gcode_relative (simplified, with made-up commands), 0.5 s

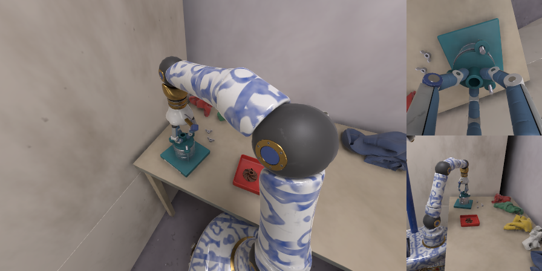R 394 299 129, 1 0 -100, -26 97 0, 21, tips 0 -19 146, 16 9 146, -16 8 146. Base. Camera 19 163 554, 67 10 -73, 15 -99 0

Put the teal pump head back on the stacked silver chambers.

G91 G1 X0.4 Y0.4 Z-2.0 A0.0 B-0.1 C0.5 S26.0
M100 (thumb) 0.0 -24.4 12.1
M100 (index) 28.4 18.1 18.5
M100 (middle) -29.9 17.1 20.4
